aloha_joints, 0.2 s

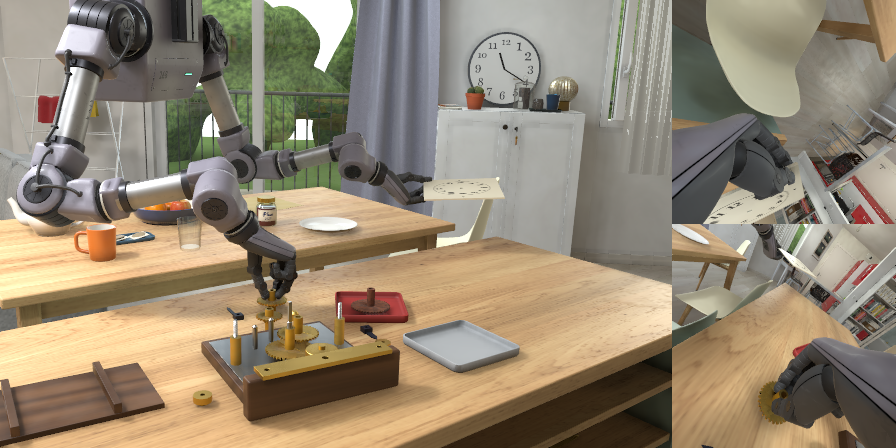R joints -8 29 115 53 -71 -34, 411 -300 888, 1 6 -100, 70 71 5, 6, tips 15 35 124, 21 56 126, 5 56 125, -11 40 60, -27 38 55. L joints 11 10 96 155 50 38, 626 349 998, 86 46 22, -19 -11 97, 0, tips 15 -40 124, 21 -52 125, 5 -53 125, -11 -54 121, -29 -53 108. Torso joints 537. Base. Camera 797 -1425 1301, -22 95 -23, 97 24 2
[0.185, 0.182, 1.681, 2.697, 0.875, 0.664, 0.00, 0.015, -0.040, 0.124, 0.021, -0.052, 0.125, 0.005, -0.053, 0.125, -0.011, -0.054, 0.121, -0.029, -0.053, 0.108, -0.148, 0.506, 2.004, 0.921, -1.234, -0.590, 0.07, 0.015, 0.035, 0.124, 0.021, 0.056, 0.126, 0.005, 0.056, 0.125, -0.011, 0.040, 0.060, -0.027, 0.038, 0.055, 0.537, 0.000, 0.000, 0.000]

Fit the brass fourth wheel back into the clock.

[0.185, 0.182, 1.681, 2.698, 0.871, 0.669, 0.00, 0.026, -0.089, 0.088, 0.018, -0.023, 0.108, 0.005, -0.040, 0.118, -0.011, -0.047, 0.118, -0.031, -0.052, 0.107, -0.148, 0.516, 2.016, 0.925, -1.238, -0.577, 0.00, 0.016, 0.045, 0.121, 0.021, 0.050, 0.124, 0.005, 0.051, 0.123, -0.011, 0.041, 0.057, -0.027, 0.038, 0.053, 0.537, 0.000, 0.000, 0.000]
